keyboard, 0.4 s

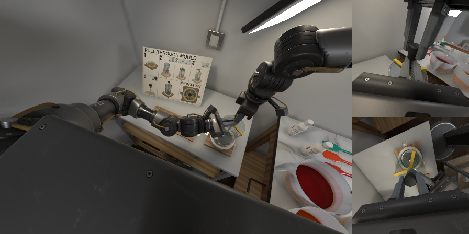R 260 450 271, -1 100 0, -57 -1 -82, 29. L 257 487 270, 98 12 17, 18 0 -98, 7. Base. Head 21 59. Camera 707, 0 86 51, 100 0 0

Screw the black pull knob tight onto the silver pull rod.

R> e7 z15 L> x7
